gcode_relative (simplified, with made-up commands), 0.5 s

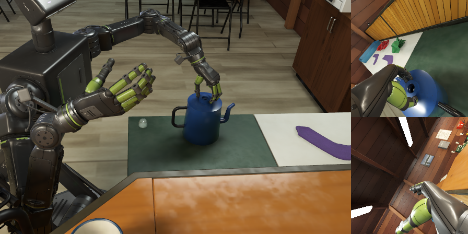R 397 -249 561, 32 82 47, 84 -47 26, 96, tips 15 -12 123, 21 106 124, 4 106 125, -13 107 122, -28 104 102. L 519 244 191, -1 -1 -100, -96 28 1, 43, tips 15 -17 124, 24 -75 125, 6 -76 125, -10 -43 56, -22 -41 51. Base. Camera 638 -825 909, -17 77 -61, 97 25 6

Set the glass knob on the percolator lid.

T1 G91 G1 X-1.2 Y-0.5 Z0.3
T2 G91 G1 X-18.6 Y-1.9 Z40.7 A-8.6 B2.7 C-8.0 S47.4
T2 M100 (thumb) 0.0 1.9 0.2
T2 M100 (index) 0.1 -2.4 0.1
T2 M100 (middle) 0.0 -1.6 0.2
T2 M100 (ring) 0.4 1.5 5.8
T2 M100 (little) 0.6 2.0 4.9
